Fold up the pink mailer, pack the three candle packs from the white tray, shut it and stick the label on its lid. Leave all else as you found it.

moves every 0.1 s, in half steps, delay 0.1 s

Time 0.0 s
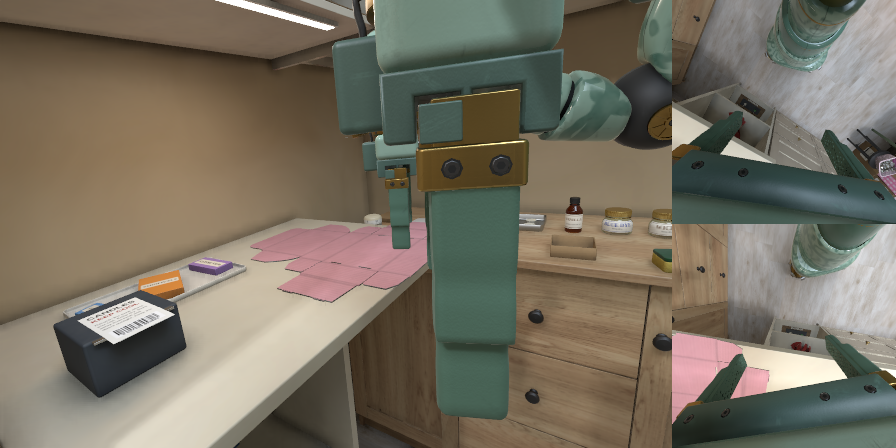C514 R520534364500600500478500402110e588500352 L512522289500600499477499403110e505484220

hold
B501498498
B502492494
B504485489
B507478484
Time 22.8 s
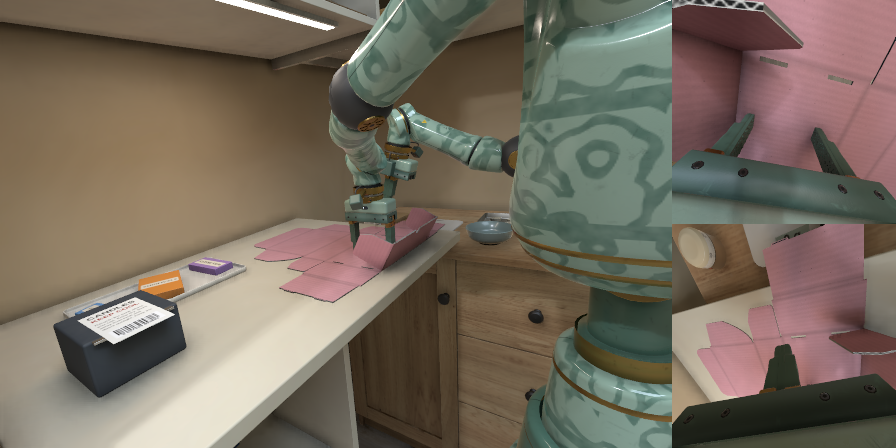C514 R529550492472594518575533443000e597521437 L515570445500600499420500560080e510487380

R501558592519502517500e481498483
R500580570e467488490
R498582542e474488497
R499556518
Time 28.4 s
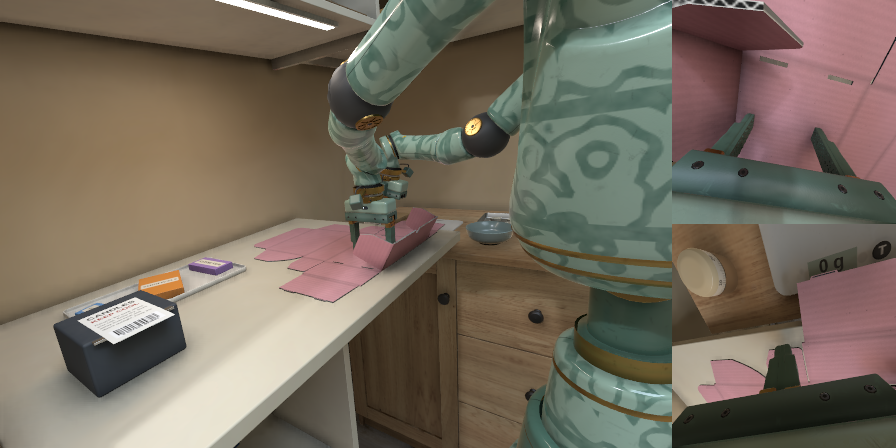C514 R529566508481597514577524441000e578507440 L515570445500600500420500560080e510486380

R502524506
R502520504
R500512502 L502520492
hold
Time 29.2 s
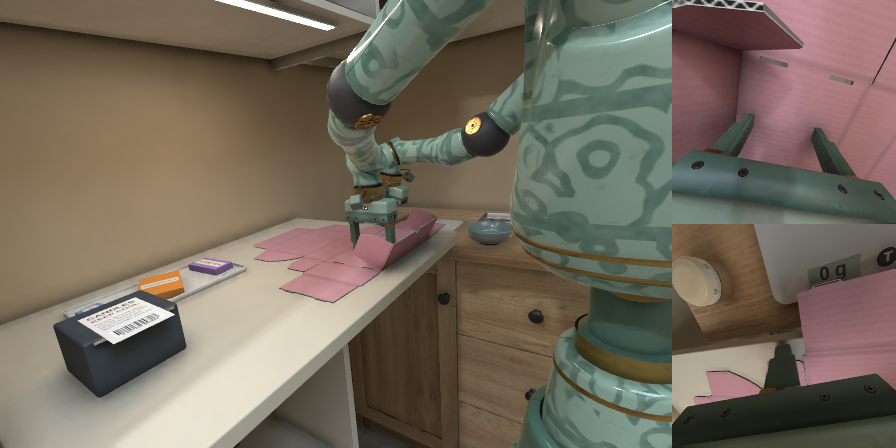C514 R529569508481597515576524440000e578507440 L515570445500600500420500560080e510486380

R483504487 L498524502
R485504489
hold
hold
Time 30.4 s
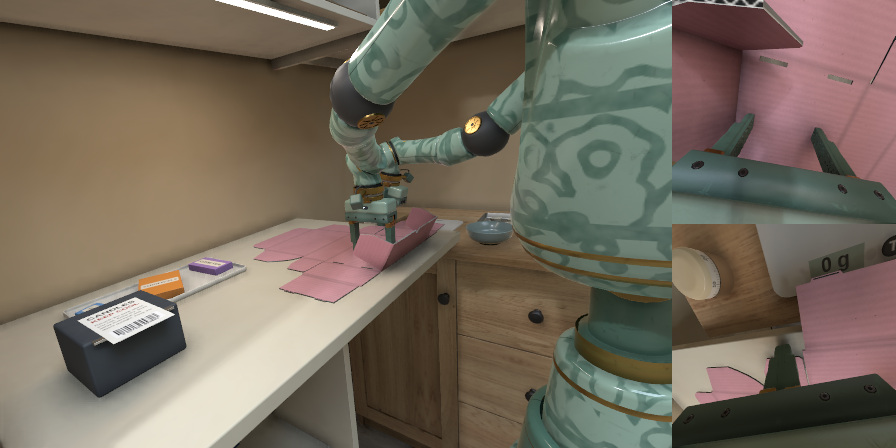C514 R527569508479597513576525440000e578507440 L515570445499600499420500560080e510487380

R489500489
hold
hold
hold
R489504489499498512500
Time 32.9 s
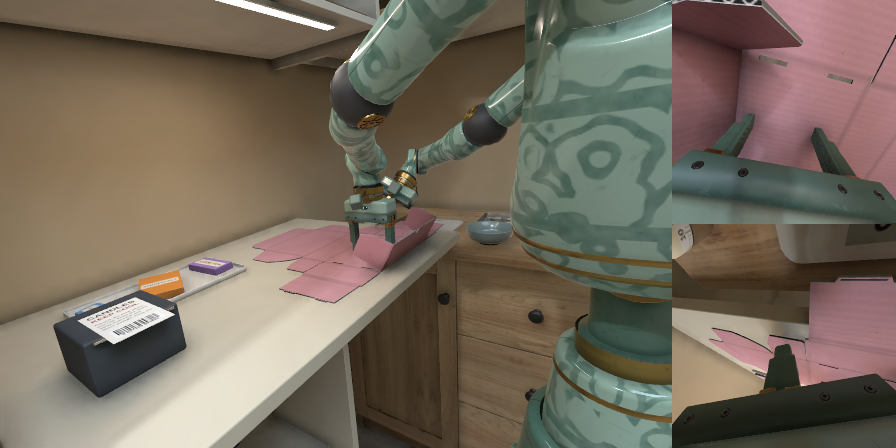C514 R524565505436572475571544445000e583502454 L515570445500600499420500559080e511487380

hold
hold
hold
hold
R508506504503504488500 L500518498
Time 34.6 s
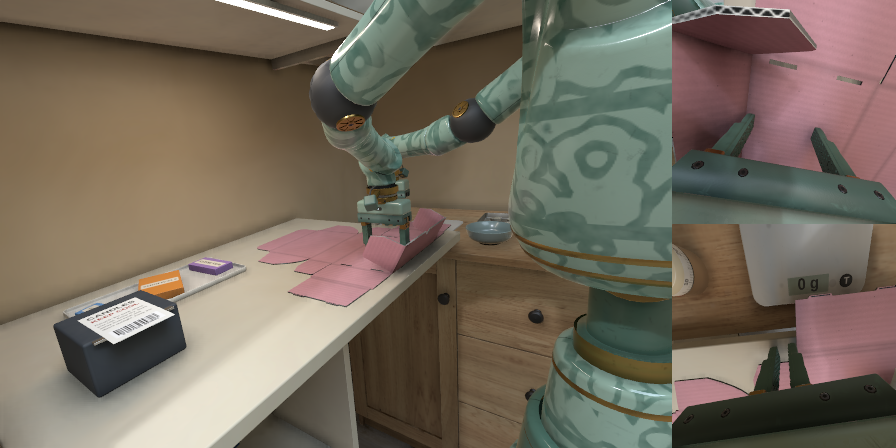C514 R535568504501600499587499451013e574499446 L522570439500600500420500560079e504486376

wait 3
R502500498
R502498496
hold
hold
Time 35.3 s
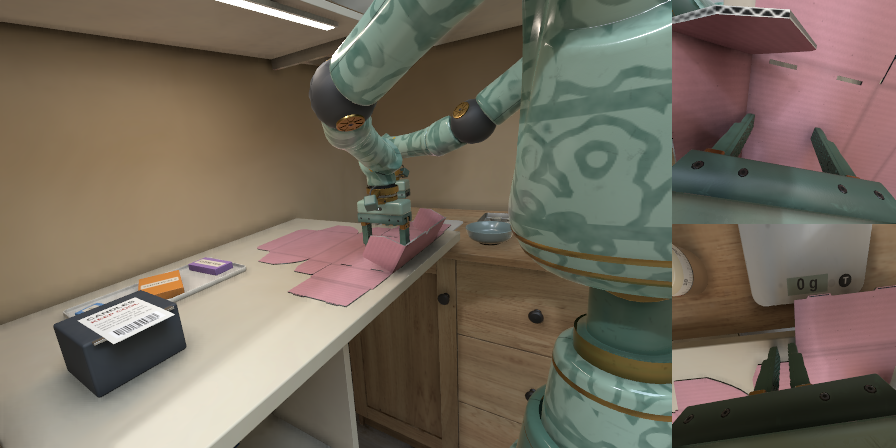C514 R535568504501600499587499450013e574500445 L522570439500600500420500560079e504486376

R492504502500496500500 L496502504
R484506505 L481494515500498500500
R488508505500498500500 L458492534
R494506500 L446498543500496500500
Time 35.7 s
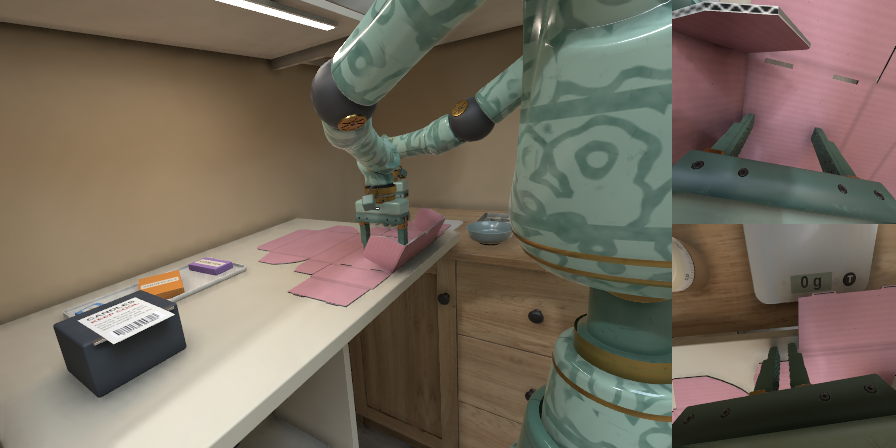C514 R534569504501600499588499452013e574498447 L520570441500600499420500560080e505486377

R500506496 L465514526
R500504496 L488522507
R496502492 L498522500
R492502492
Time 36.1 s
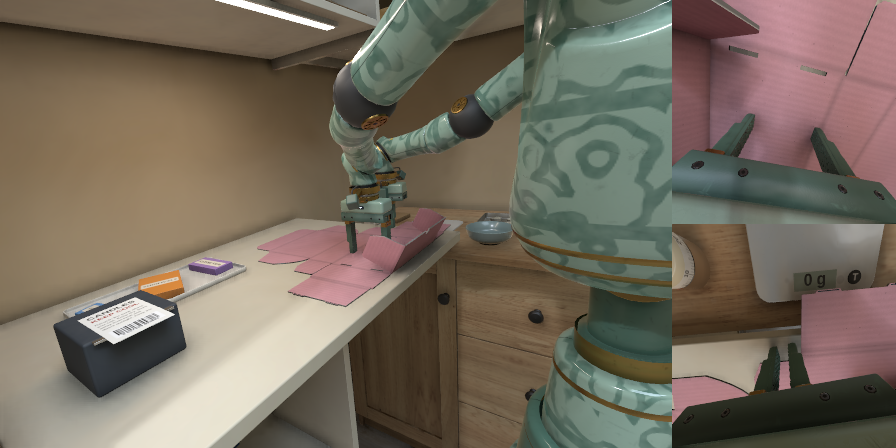C514 R533570504501600499588499452013e574497448 L513570446500600499419500558079e512487381

R490502491
R487502489
hold
hold
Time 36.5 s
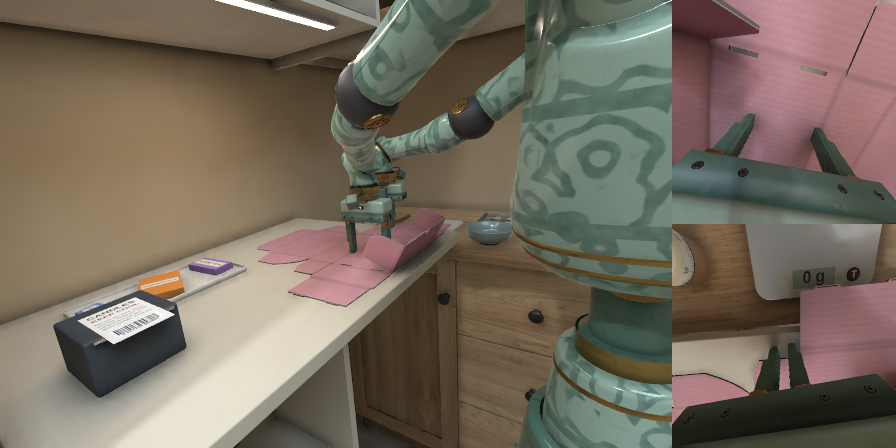C514 R533570503501600501588499452013e573498447 L513570446500600499419500558079e512487381

R490504491
R490506491498500502500
R490500491500500506500
R492494490503500512500
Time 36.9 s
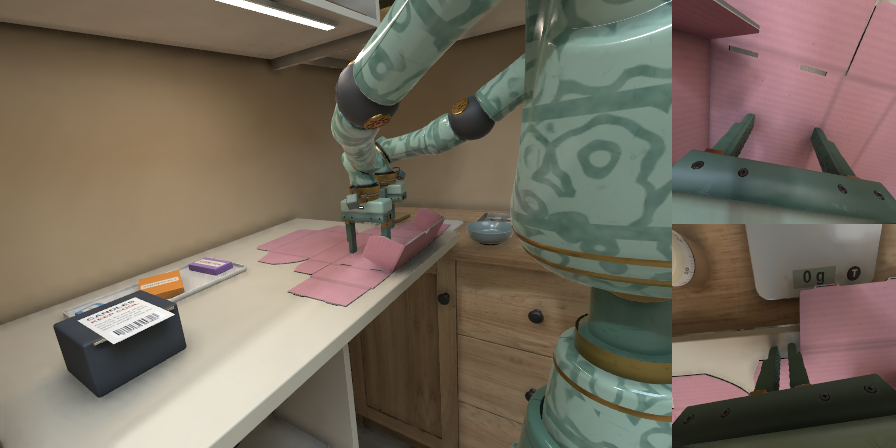C514 R532570503501600502587500452013e573498446 L512570446499600499419500558079e512487381

R492494490507500518500
R492498492513498523500e511544441
R492500492515498527500e525552441
R492500492516500529500e533552448 L498522498
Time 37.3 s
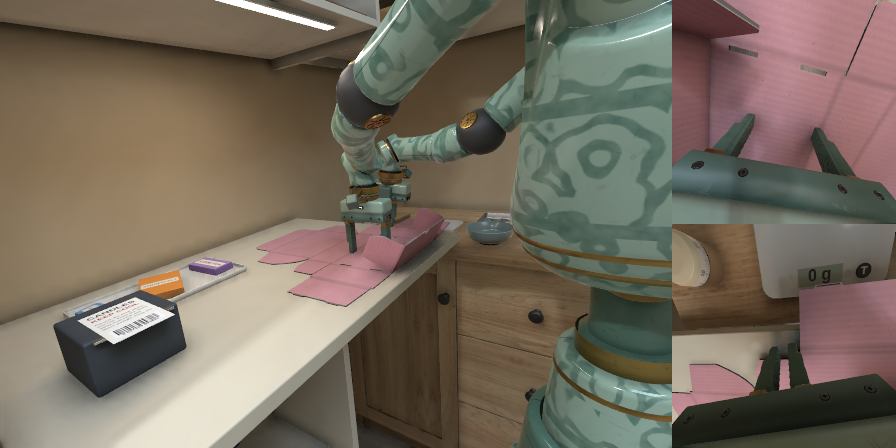C514 R532568503487598512586518452013e574505436 L512570446500600499419500558079e513487381

R492500492505510524500e528536469
R492500490493518516500e520518491
R493502490483526515500e508506502
R493502490479530515500
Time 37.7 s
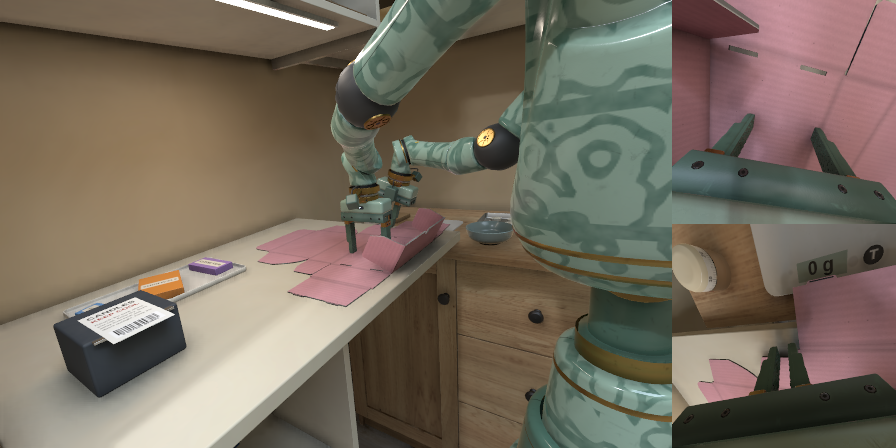C514 R532567502473595517577532445013e580513429 L512570446500600499419500558079e512487381

R492502490485520511500
hold
hold
R490502491485500511500
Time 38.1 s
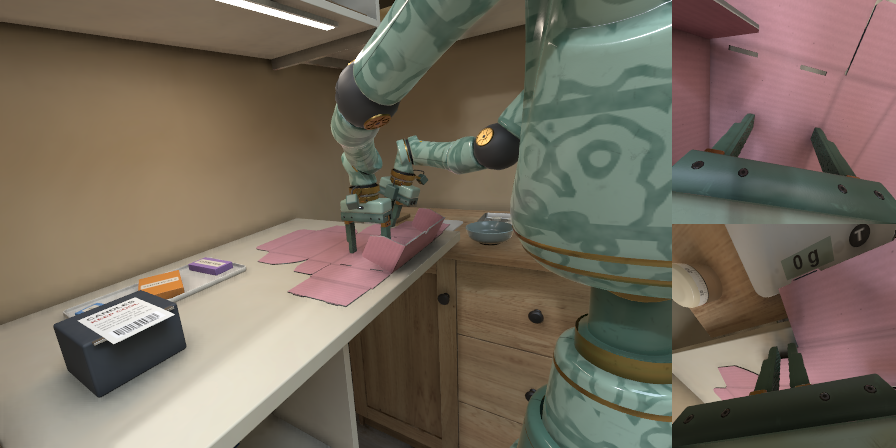C514 R532567502469594514567532433012e580513429 L512570446500600499419500558079e512487381

R488500491471500522500
R486496491459500528500
R482492491456498532500
R477482487461496528500
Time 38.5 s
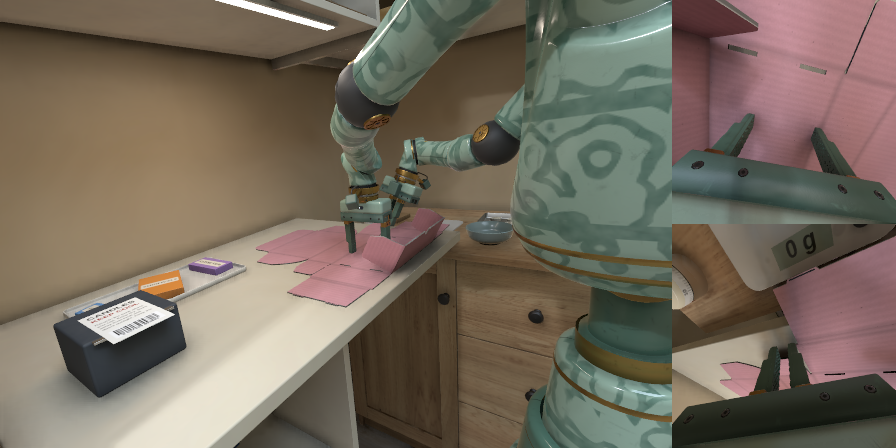C514 R531566502452588491562526426013e582511440 L512570446500600499419500558080e512487381

R471474483473496519500
R471470479487494511500e484484505
R473470475496490504500
R471474471500490500500
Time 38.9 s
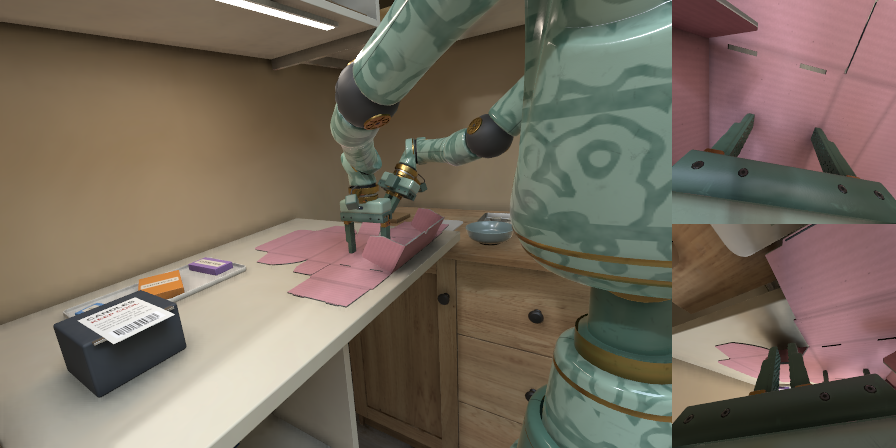C514 R526560498445581479563523426013e581508442 L512570446500600499418500558080e512487381

R468482466502490500500
R466494462500490498500
R464504460498492496500
R464516460498494494500e491500482
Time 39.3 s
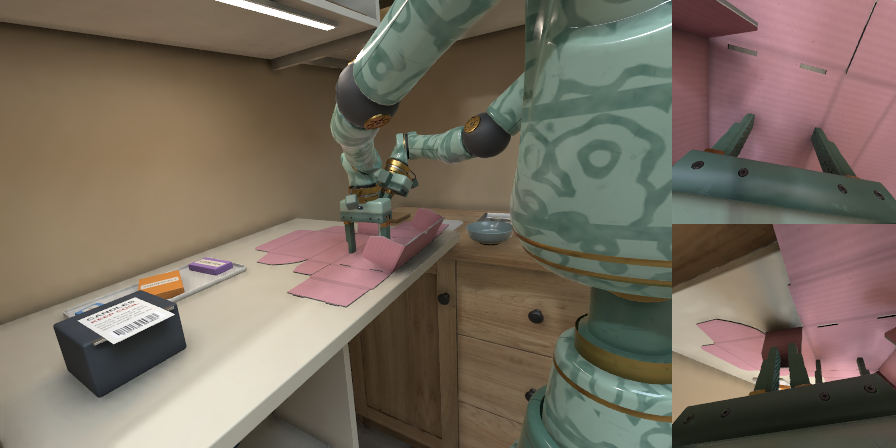C514 R520557489448582475569522431013e577508438 L512570446500600499418500558080e512487381

R468528462498496492500
R474534469498496492500
R479532477500496492500
R485526485502496492500
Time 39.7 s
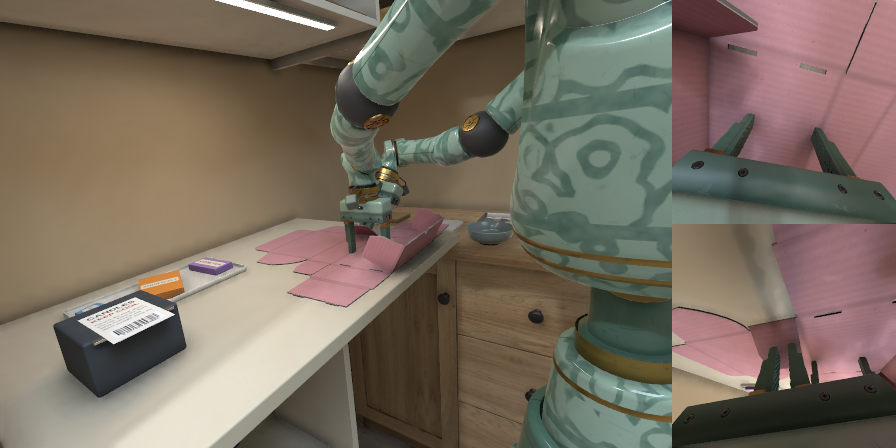C514 R514563481454584472572518433013e575507435 L512570446500600499418500558080e512487381

R490520491504498492500
R494512496
R496506500500500498500
R498504502
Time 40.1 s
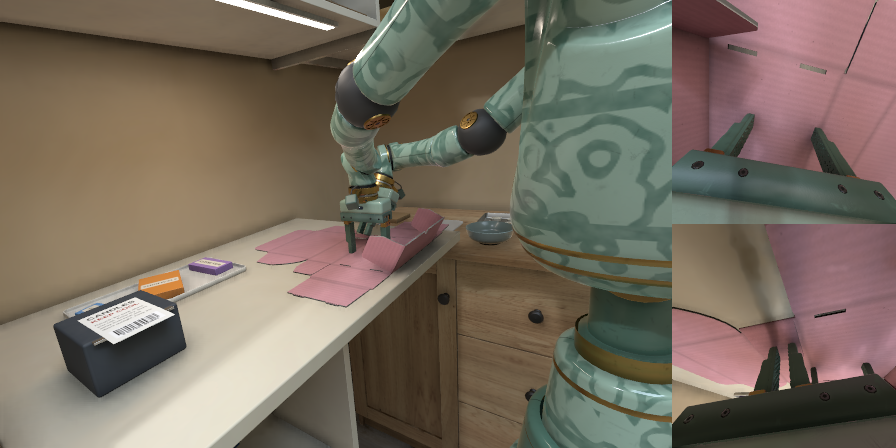C514 R512566479458587473574516434013e573506434 L512570446500600499418500558080e512487381

hold
hold
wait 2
R496504504
hold
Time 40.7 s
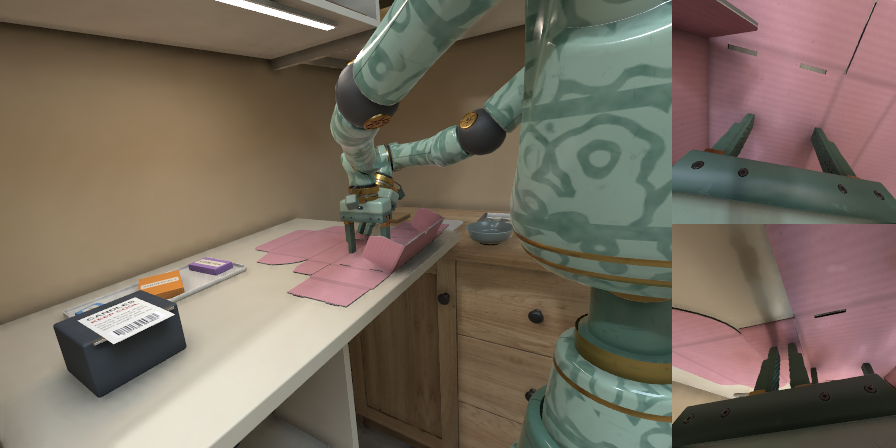C514 R512566479458587473574515434013e573506434 L512570446500600499418500558080e512487381

R498504504
hold
hold
R498482496506500494500 L498498498
R497462486509498488500 L488476497500502500483
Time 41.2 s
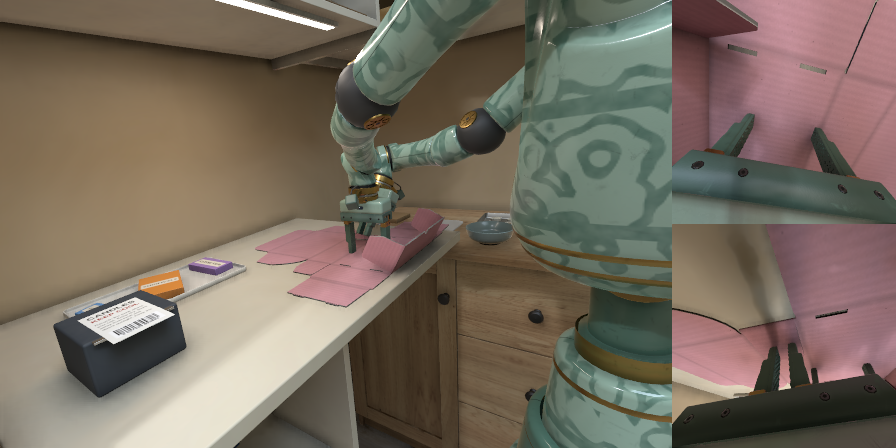C514 R512566479459587474574515434013e573505435 L512570446500600499419500558080e512487381

R498458466509496484500e500512466 L449462487500504500500
R502464454507496484500e513520475 L421464474502508500500
R502480468503496490500e522520497 L443480481
Re525518517 L482494495
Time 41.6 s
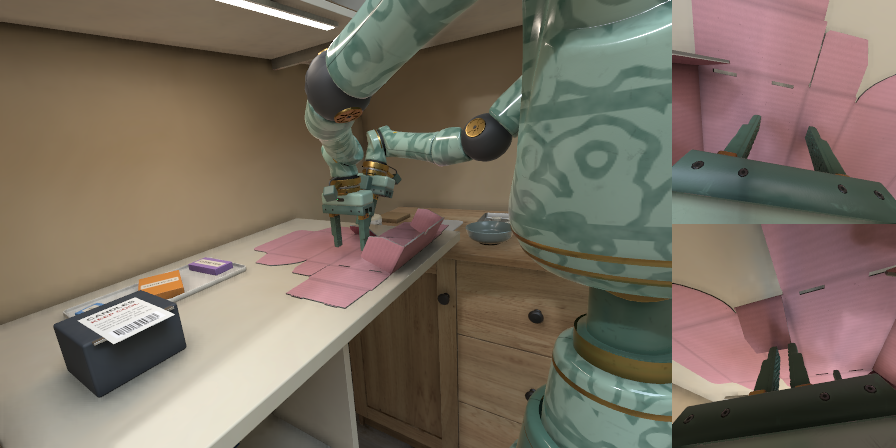C514 R511557472469593479577511437013e573508428 L500564443500600500421500561063e503484377

Re525516523 L500500502
R506500498498500500528e525514521 L500500500500500500474
R516496455498498494500e530524492 L467500482500504500500
R527492406497494484500e539538470 L430500462500508500500
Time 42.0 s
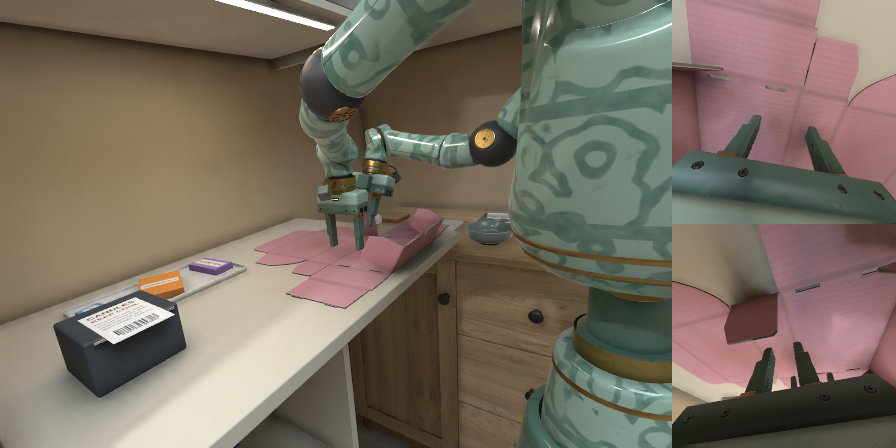C514 R512557471471593478578510438040e579512432 L499564443500600500421500562063e501483375

R522494419497494486500e533530482 L440500467500508500500
R510498465e522512507 L477500487
R506504492498500500531e517506517 L496500498
R510530461498500498500e519516483 L475502483500502500471
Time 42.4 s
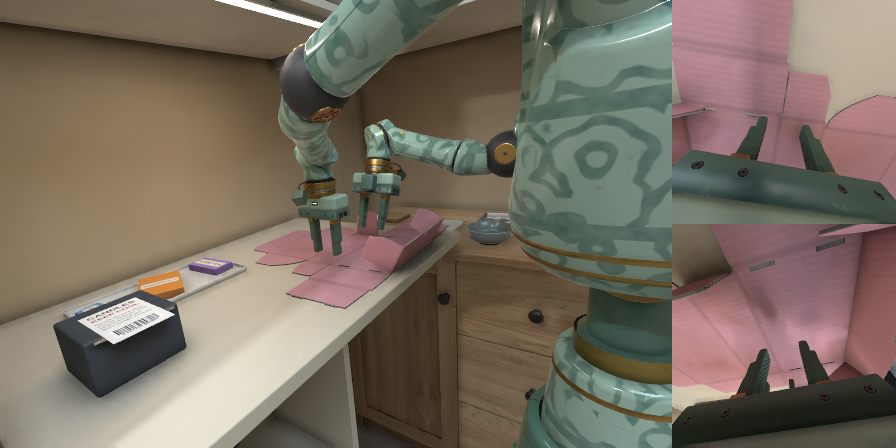C514 R516556457478595476580503440055e586518429 L489564437500600500424500565037e496483370

R514556419498500494510e522526451 L446504457500506500476
R509556433500500494500e520520463 L437512443500508500500
R505544474e509508486 L447520447500506500500
R504534498e504502496 L462522460
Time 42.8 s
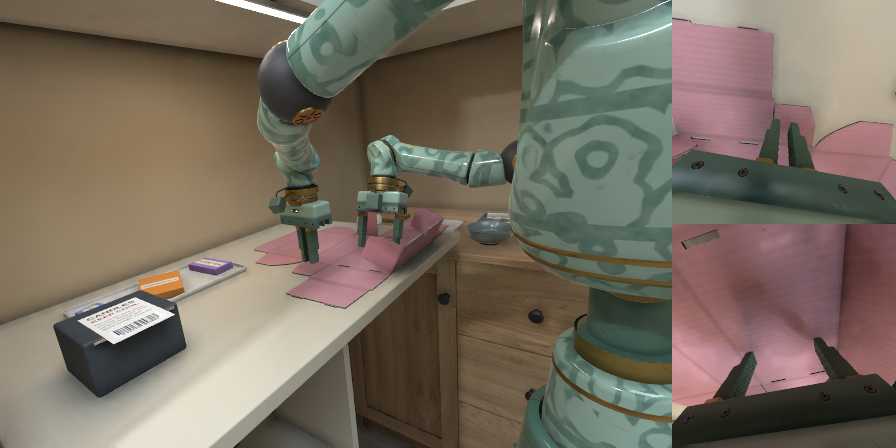C514 R518567445482595476580500440080e590522423 L478566428500600500427500568013e490483364

R502524502e502502502 L472518467498502500500
R502524502 L483512481
hold
hold
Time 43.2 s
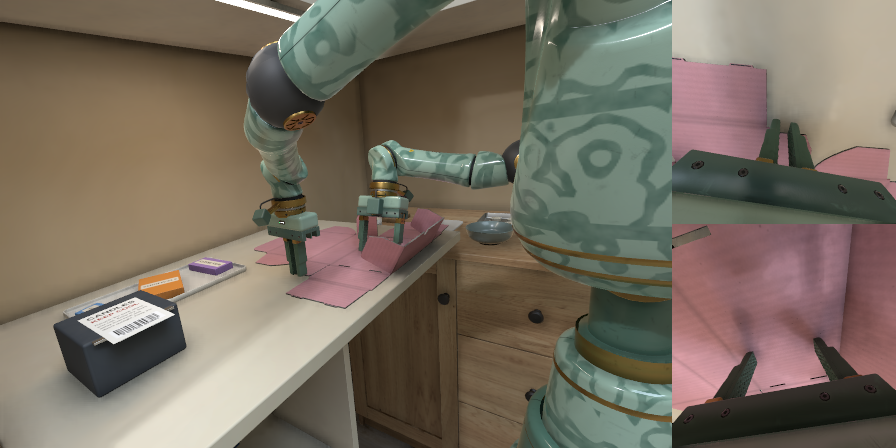C514 R518568445481595475580501440079e591522423 L473569422500600499428501569013e487485358

hold
L498500502
hold
L496502502
L494502504
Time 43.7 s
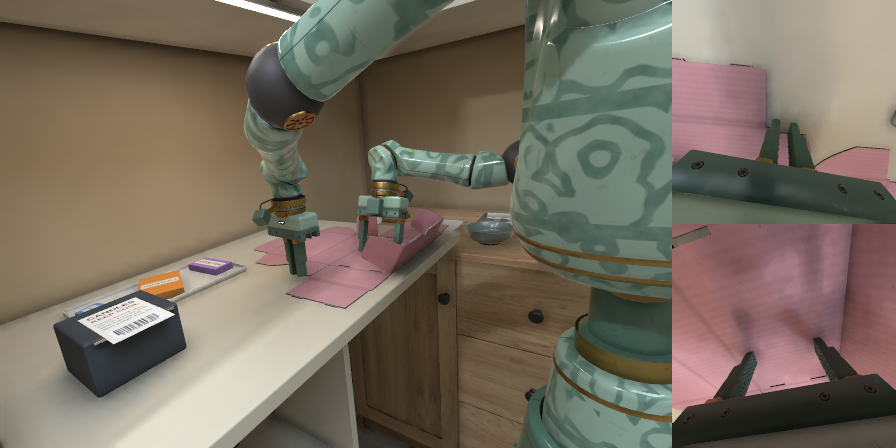C514 R518568445481595475580500440079e591522423 L473569422500600499428501569013e487485358

hold
hold
hold
L494510502
L492518500
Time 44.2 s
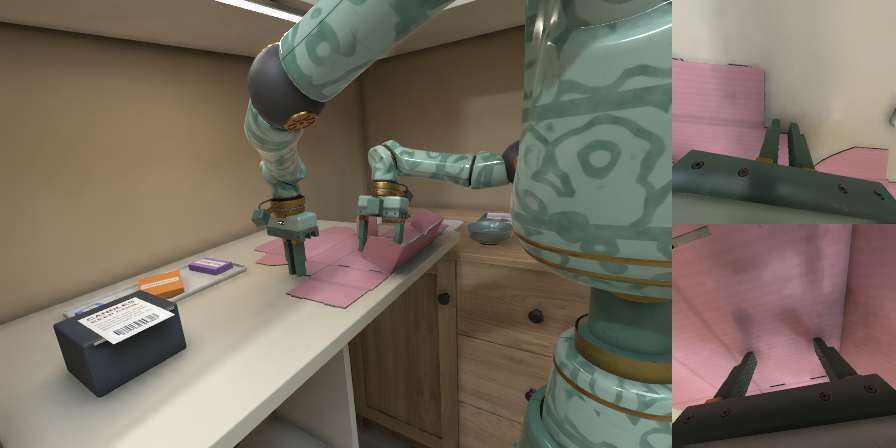C514 R518568445481595475580500440079e591522423 L472569422500600499428501569013e488485359

L496512504500498498500
L503504510
L505502512500500500500
L507502512
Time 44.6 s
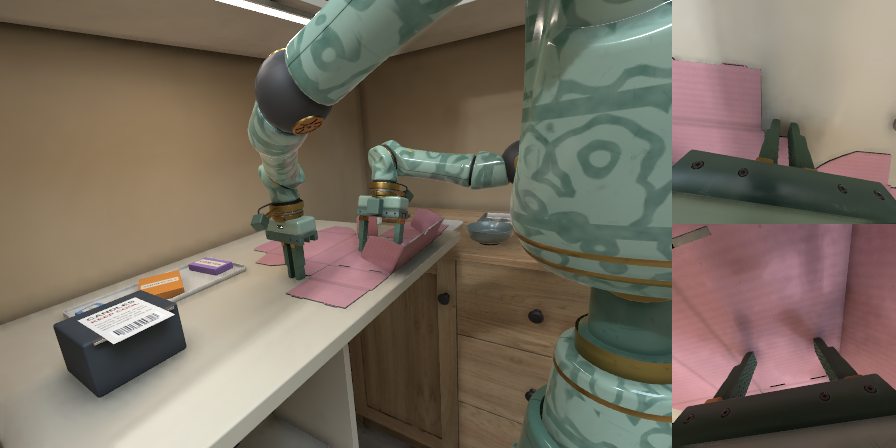C514 R518568445481595475580500440079e591522423 L472571423501600499427501568013e489486360

hold
hold
L502500508502500500500
L502498508504500502500
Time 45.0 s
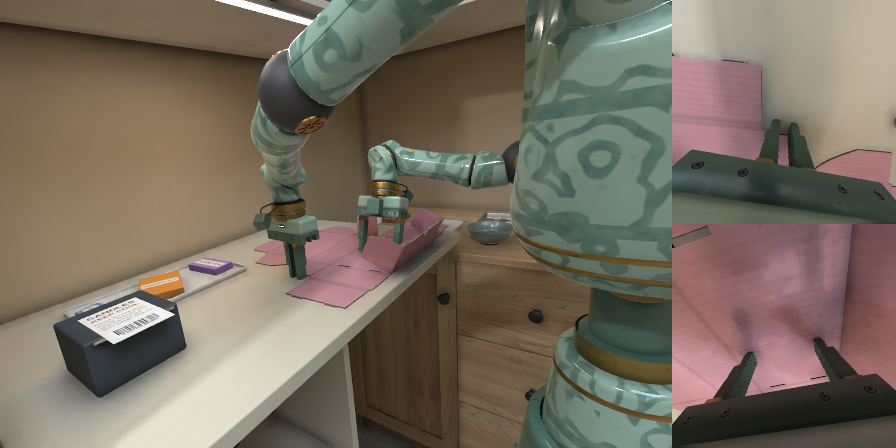C514 R518568445481595476580500440079e591522424 L473571423500600499427501568013e490486361

L502494508506502508500e483488487
L502492508511502513500
L502492508519500523500
L502494508525500529500
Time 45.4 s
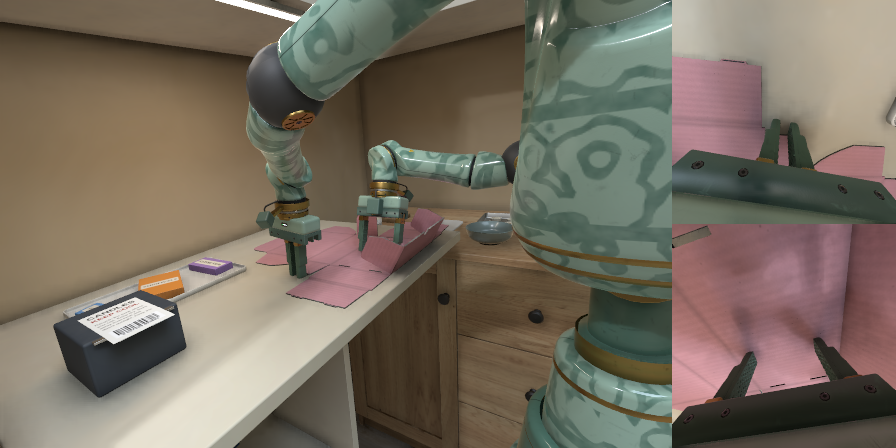C514 R518568445481595476580500440080e591522424 L472570423493600503427493569013e487484358

L504496508523496521500
L506496508521488511500
L506498506522474497500
L506500506525464485500
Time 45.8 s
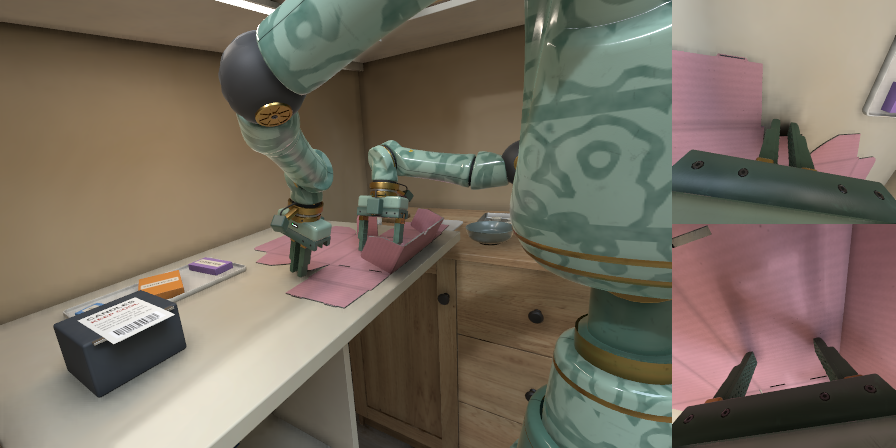C514 R518568445481595476580500440080e591522424 L473569424475595518428469562013e482483351

L504500506517474487500
hold
hold
hold
